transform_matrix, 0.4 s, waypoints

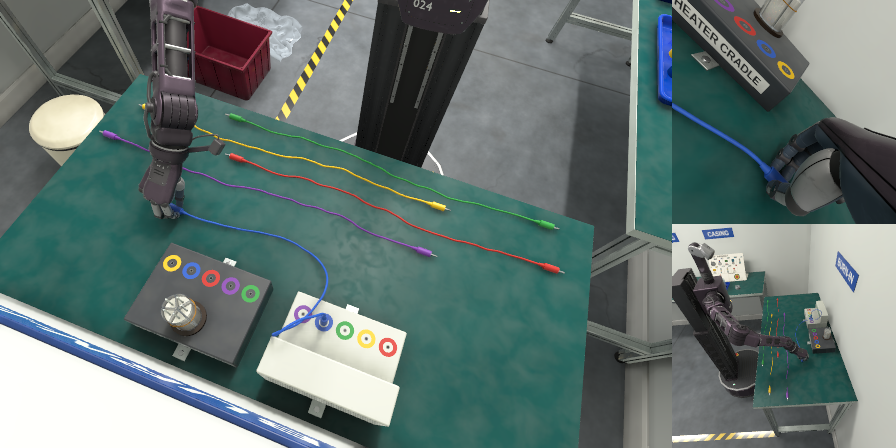R 551 -414 17, 0 -6 -100, 99 -15 1, 7, tips 14 31 103, 20 51 105, 5 50 105, -9 36 47, -18 35 43. Base. Camera 848 -58 713, -44 -5 -90, -23 97 6
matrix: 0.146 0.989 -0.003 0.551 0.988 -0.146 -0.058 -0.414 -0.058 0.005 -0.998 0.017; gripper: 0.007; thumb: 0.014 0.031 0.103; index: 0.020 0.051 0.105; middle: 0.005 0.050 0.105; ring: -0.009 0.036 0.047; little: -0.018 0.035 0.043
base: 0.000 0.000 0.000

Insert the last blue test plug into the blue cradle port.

matrix: 0.362 0.881 0.305 0.555 0.894 -0.421 0.156 -0.392 0.266 0.216 -0.940 0.098; gripper: 0.000; thumb: 0.015 0.048 0.096; index: 0.018 0.041 0.101; middle: 0.005 0.039 0.100; ring: -0.009 0.035 0.047; little: -0.018 0.034 0.043
